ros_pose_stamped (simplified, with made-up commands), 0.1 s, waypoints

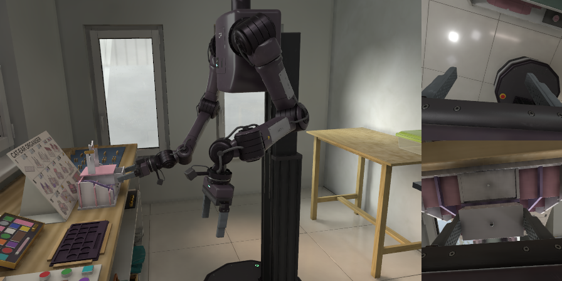R 545 -151 823, 97 1 -26, -1 100 0, 89. L 245 370 832, 17 3 -99, 17 -99 0, 110. Base. Camera 379 1151 1251, -17 -96 -22, -98 18 -3
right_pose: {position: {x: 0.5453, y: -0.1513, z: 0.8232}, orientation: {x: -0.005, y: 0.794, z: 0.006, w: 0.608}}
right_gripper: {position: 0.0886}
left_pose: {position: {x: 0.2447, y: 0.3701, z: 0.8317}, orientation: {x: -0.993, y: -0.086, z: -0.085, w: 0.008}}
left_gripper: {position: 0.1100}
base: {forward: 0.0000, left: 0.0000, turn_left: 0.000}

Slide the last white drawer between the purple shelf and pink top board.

right_pose: {position: {x: 0.5480, y: -0.1512, z: 0.8235}, orientation: {x: -0.005, y: 0.796, z: 0.005, w: 0.605}}
right_gripper: {position: 0.0791}
left_pose: {position: {x: 0.2449, y: 0.3700, z: 0.8317}, orientation: {x: -0.993, y: -0.084, z: -0.086, w: 0.009}}
base: {forward: 0.0000, left: 0.0005, turn_left: 0.000}
